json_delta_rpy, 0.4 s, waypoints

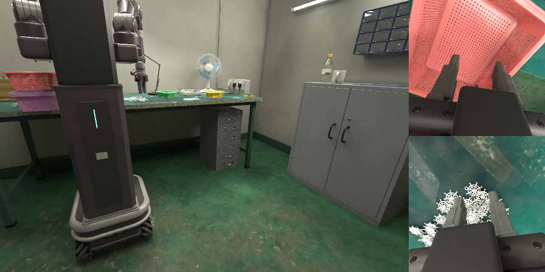R 357 -292 819, -2 0 -100, -71 71 2, 36. L 327 245 1014, -1 0 -100, 19 -98 0, 50. Base. Camera -1108 -65 963, 84 -43 -32, -45 -89 2

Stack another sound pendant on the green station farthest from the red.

{"right": {"position": {"x": 31.8, "y": 40.7, "z": -0.5}, "rotation": {"roll": 0.4, "pitch": -0.4, "yaw": 27.2}, "grip": 0.33}, "left": {"position": {"x": -0.2, "y": 0.0, "z": 0.1}}, "base": {"forward": -0.1, "left": -0.2, "turn_left": 0.0}}
